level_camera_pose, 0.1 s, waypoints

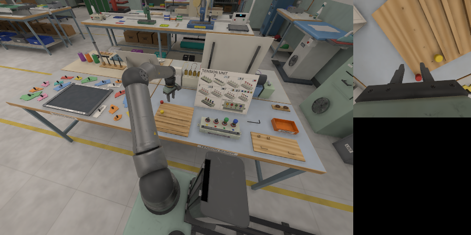R -44 636 728, 0 100 0, -65 0 -76, 42. Base. Camera 735, 0 77 64, 100 0 0
R489659432500600500435500424042 B500500500

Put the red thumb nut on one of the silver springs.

R469665442499600500471500404042 B499500500
